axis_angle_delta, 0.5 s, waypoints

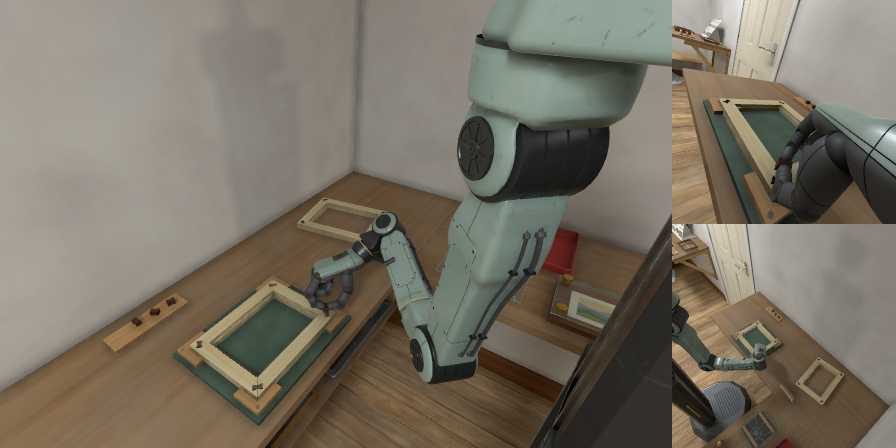R 437 -41 51, -8 40 -91, 64 72 26, 0, tips 22 42 129, 25 67 131, 8 53 78, -13 50 69. Base. Camera -25 414 720, 57 -62 -54, -73 -68 1

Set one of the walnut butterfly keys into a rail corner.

position: -0.3 -0.3 -0.4; rotation: -0.47 0.54 0.70 0.8; thumb: 0.0 0.4 -0.2; index: 0.0 -0.3 -0.1; middle: 0.0 0.0 0.2; ring: 0.0 0.0 0.2
base: 0.0 0.0 0.0
